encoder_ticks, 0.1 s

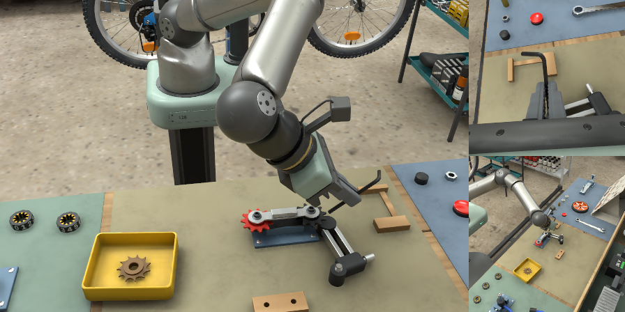R joints -42 59 -68 80 94 99 64, 643 214 951, 1 70 -71, 100 -5 -4, 4. Torso joints 440. Base. Camera 1128 -21 1426, -78 10 -62, 13 99 -1
1573,2725,1274,2957,3121,3171,2781,4,440,0,0,2048

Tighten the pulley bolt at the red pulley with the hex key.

1629,2707,1330,2929,3111,3176,2518,0,439,0,0,2048
